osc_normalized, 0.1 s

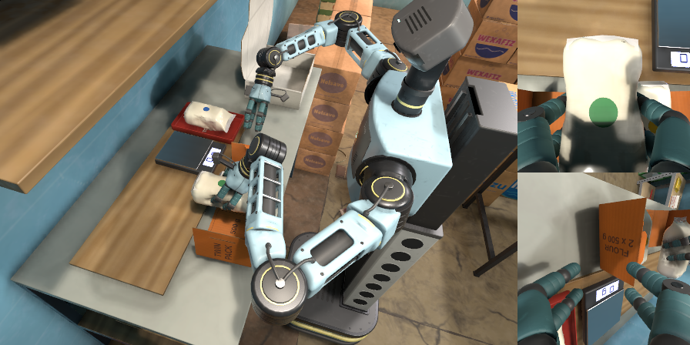R 441 -108 945, 1 65 -76, -6 76 64, 54, tips 18 -35 131, 19 35 131, -19 35 131, -19 -35 131. L 439 176 940, 48 2 -88, 5 -100 0, 52, tips 18 33 131, 19 -35 131, -19 -35 131, -19 35 131. Base. Camera 242 656 1636, 14 -63 -76, -96 -28 6

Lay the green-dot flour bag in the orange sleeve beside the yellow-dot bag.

[-0.029, 0.039, -0.091, 0.083, 0.020, 0.007, 0.03, 0.000, 0.000, 0.000, 0.000, 0.000, 0.000, 0.000, 0.000, 0.000, 0.000, 0.000, 0.000, -0.032, 0.012, -0.109, 0.000, 0.000, 0.000, 0.33, 0.000, 0.000, 0.000, 0.000, 0.000, 0.000, 0.000, 0.000, 0.000, 0.000, 0.000, 0.000, 0.000, 0.000, 0.000]
